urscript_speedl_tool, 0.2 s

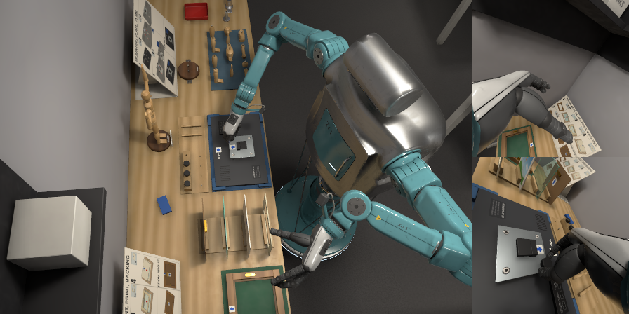R 22 1535 853, -1 100 -1, -60 -1 -80, 15, tips 16 26 124, 15 67 125, 6 45 69. L 119 982 224, -87 49 4, -1 -11 99, 96, tips 15 12 123, 21 -106 124, 4 -106 125. Base. Camera 1591, 2 90 44, 100 -3 0

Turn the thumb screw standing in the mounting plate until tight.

speedl(in_tool([-0.001, 0.000, 0.002, 0.00, 0.00, 0.00]), a=5) # right
rq_move(221) # right
set_thumb([-0.058, 0.021, 0.000]) # right
set_index([0.053, -0.019, 0.000]) # right
set_middle([0.000, 0.000, 0.000]) # right
speedl(in_tool([0.000, 0.000, 0.000, 0.00, 0.00, 0.00]), a=5) # left
rq_move(0) # left
set_thumb([0.000, 0.000, 0.000]) # left
set_index([0.000, 0.000, 0.000]) # left
set_middle([0.000, 0.000, 0.000]) # left
set_base([0.000, 0.000, 0.00])
